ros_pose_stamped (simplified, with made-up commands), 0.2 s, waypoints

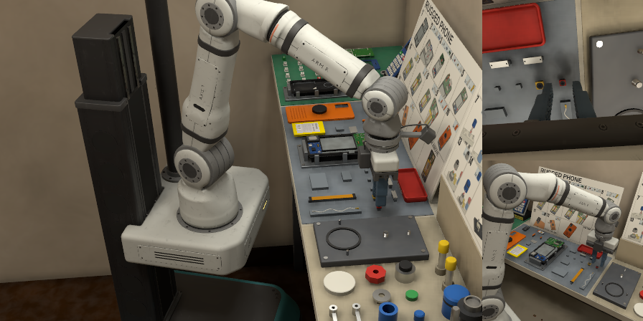R 484 -132 38, 0 -1 -100, 27 -96 1, 27. Camera 584 -1363 930, -25 80 -55, 96 26 -6
pose: {position: {x: 0.4839, y: -0.1318, z: 0.0377}, orientation: {x: 0.990, y: 0.138, z: -0.001, w: 0.003}}
gripper: {position: 0.0268}

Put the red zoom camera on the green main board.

pose: {position: {x: 0.4839, y: -0.1318, z: 0.0275}, orientation: {x: 0.989, y: 0.151, z: -0.001, w: 0.003}}
gripper: {position: 0.0178}
